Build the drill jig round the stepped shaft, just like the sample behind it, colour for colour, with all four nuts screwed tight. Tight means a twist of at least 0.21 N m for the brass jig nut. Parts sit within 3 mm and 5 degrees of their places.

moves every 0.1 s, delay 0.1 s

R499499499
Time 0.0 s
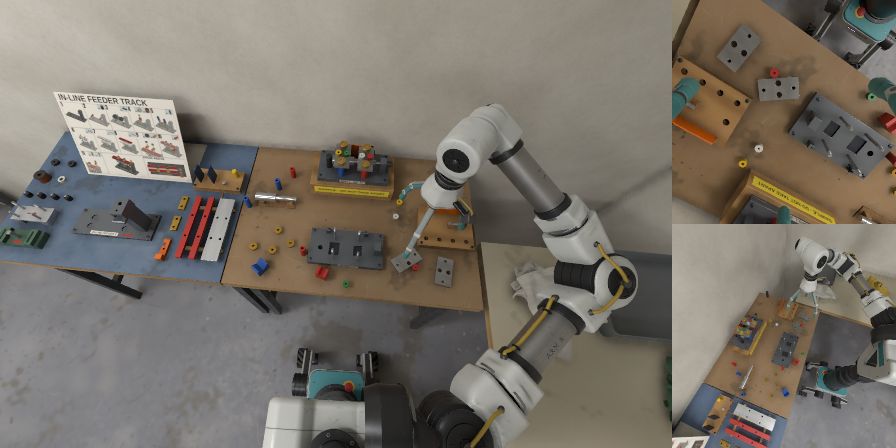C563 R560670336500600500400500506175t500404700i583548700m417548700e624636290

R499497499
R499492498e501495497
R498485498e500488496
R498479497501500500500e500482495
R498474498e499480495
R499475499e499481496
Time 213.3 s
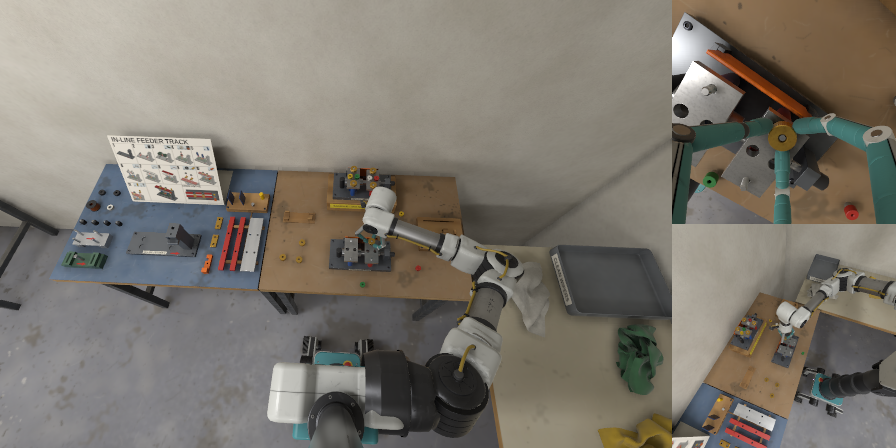C563 R539767369500600500599500514026t500480698i515509699m481508700e610689311

R499499499500436500500t500499500i502501500m499501500
R499498499500430500500t500498500m498501500
R499499499500428500500m499501500e503485504
R499499499500427500500
R499499499500427500500i502501500m499501500
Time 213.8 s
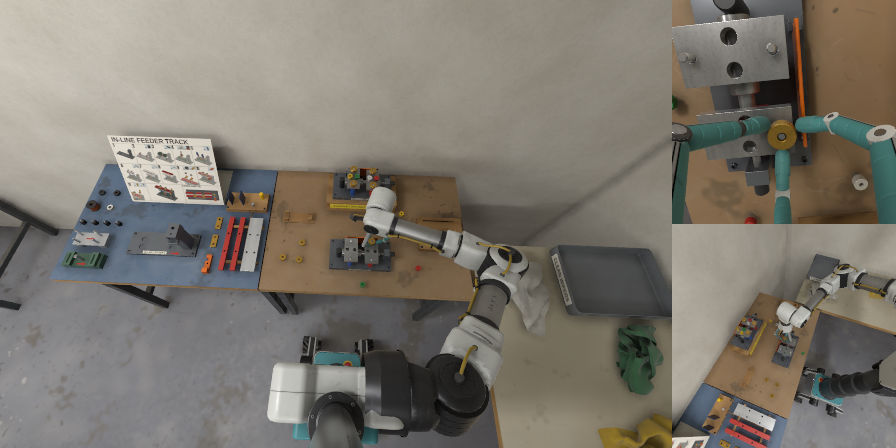C563 R539768369500600500545500590030t500478699i517510699m480510699e611683313

R499499499500427500500m499501500e502486504
R499498499500427500500t500499501i502502501m499501500
R499498499500427500500i502501501m500501500
R499498499500427499500m500501500e501487504
R499499499500427499500
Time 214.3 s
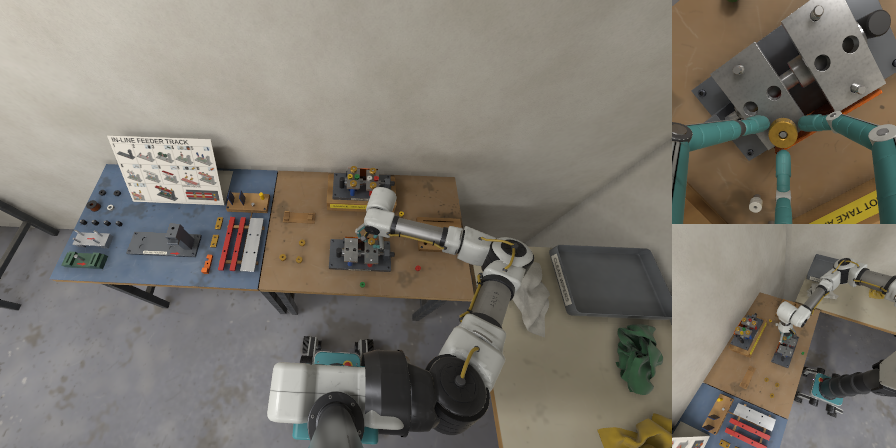C563 R539768369500600500441500581034t500477700i520512700m479511700e611678315

R499499499500427499500
R499499499500427500500e501488503
R499499499500428500500
R499498499500428500500
R499499499500427500500e499488504
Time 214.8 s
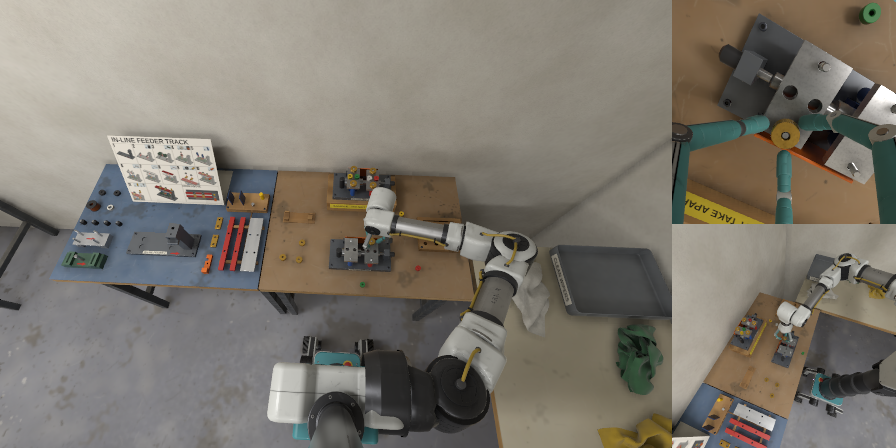C563 R539768369500600501401500486034t500477700i520511700m480512700e611672317

R499499499500427499500
R499498499500427499500
R499499498500427499500
R499498499500427500500e499489503
R499499499500427500500
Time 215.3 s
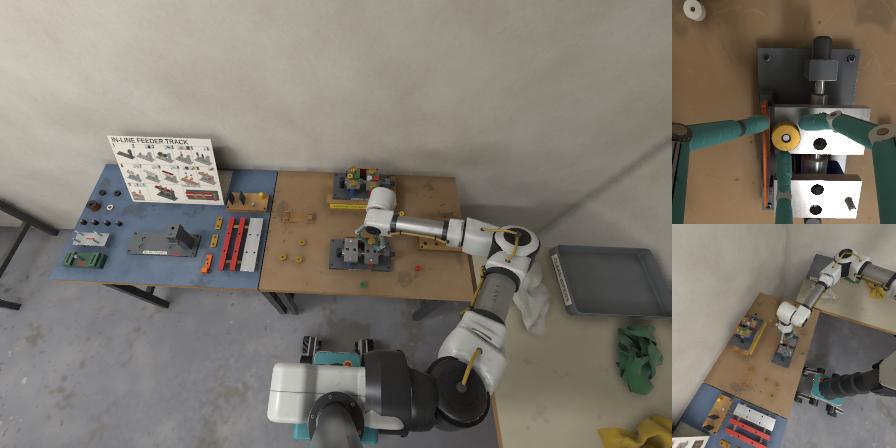C563 R539768369500600500466500406034t500477700i520511700m480512700e611668318

R498498500500428500500
R499499499500428500500
R499499499500431500500e498491503
R499499499500451500500
R499499499500474500500
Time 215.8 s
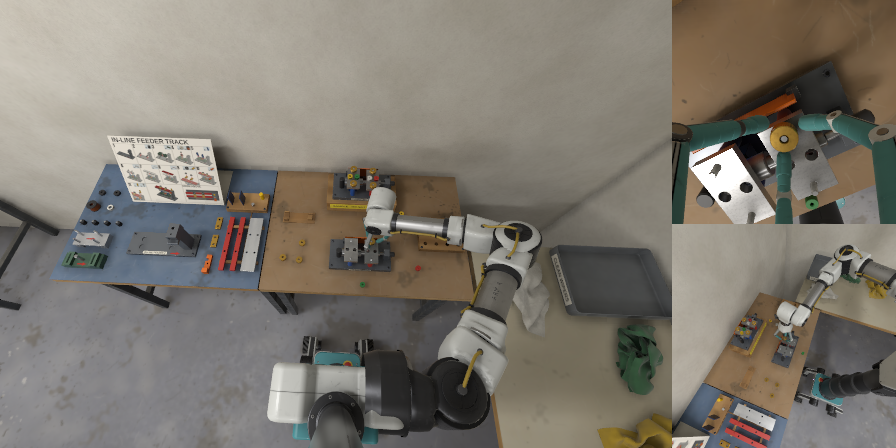C563 R539768369500600500565500424034t500477700i520511700m480512700e610664320

hold
hold
hold
Rt500503500i497499500m502499500
Rt500509500i492496500m507496500
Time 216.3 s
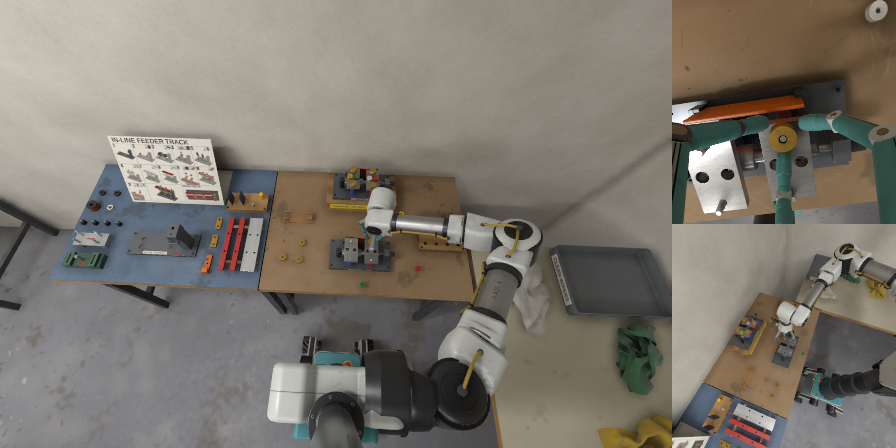C563 R539768369500600500575500434033t500477700i520511700m480512700e610663320

R499498499500501500500t500505500i495497500m509495500
Rt500505500i495497500m501500500
Rt500506498i493496497m507495497
R499499499500502499500t500518494i479488491m521488491
R499499499500505499500t500522491i474485488m527484488
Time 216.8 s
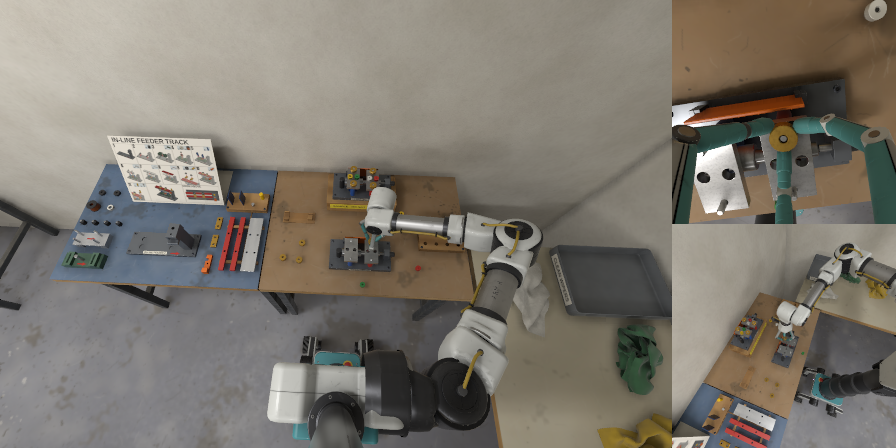C563 R539768369500600500574500433022t500483700i514508699m483510700e610663319

R499499499501511500500t500521492
R499498499501524500500
R500498499500539500500t500519493m525483489
R499499499500552500500e502504498
R499499499500559500500
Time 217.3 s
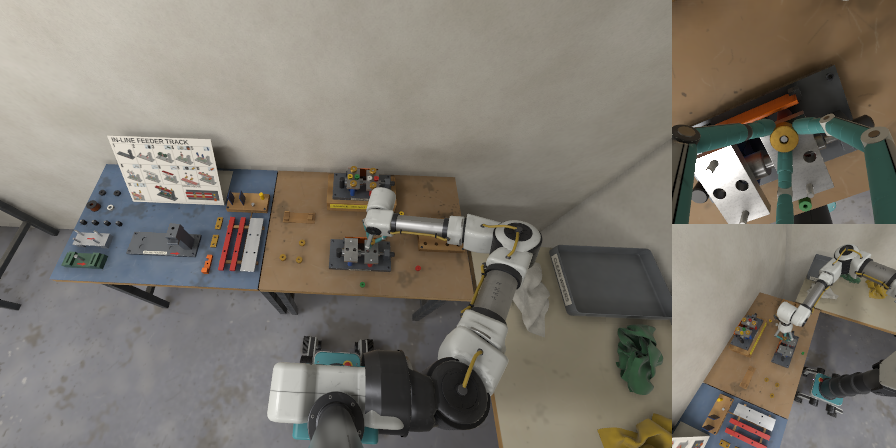C563 R539768369500600500541500409021t500484699i514508699m484510699e610665319

R499498499500563500500
R499498499500564500500
R498499499500565500500
R498499499501565500500i474486488m525482488
R498498500501565500500t500522492i470485486m528480486e502507497
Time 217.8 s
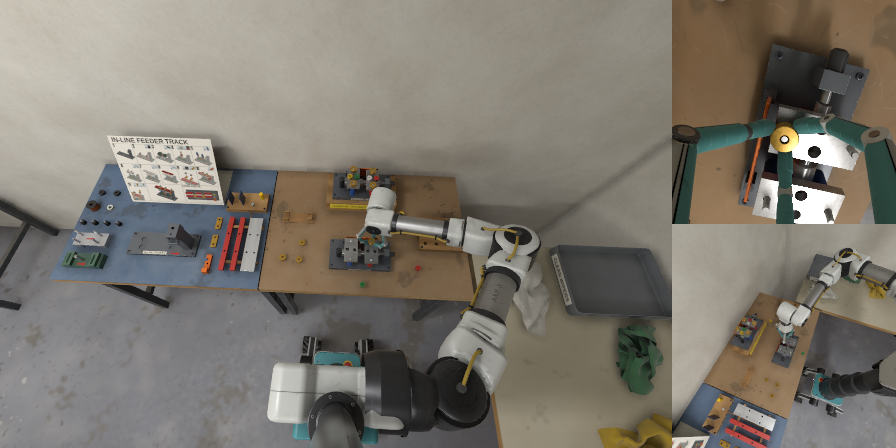C563 R539768369500600500450500413021t500484699i515508699m485510699e611669318

R498498500500565500500t500525490i466483483m531478484
R498498500500565500500t500527489i463481481m534476482
R498498501500565500500
R498498501501565500500
R498498501501565500500e502508496
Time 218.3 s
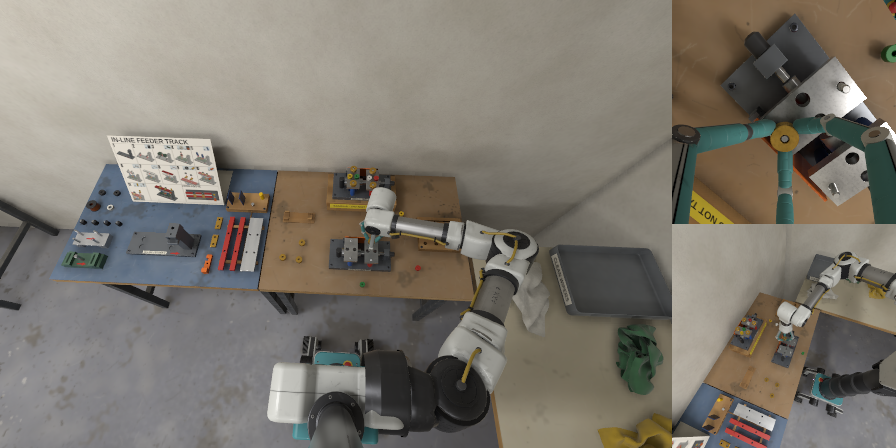C563 R539768368500600500400500492021t500484699i514508699m485510699e611673317

R499498501501564500500
R499498501500563500500
R499498502500558500500
R499498502500551500500
R500498501501541500500
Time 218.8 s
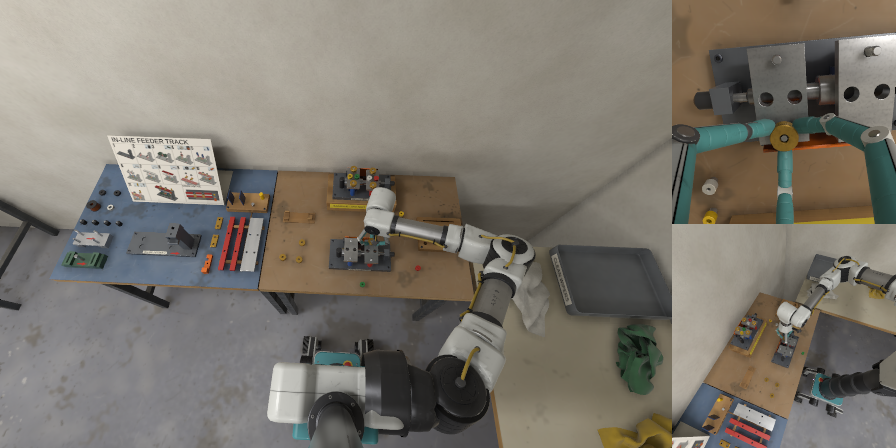C563 R539768368500600500431500573021t500484699i514507699m485509699e611678315

R500498501501533499500i462483481m532477483
R500498501501527499500e502501498
R500498501500523500500
R500498501500521500500
R500498501500520500500
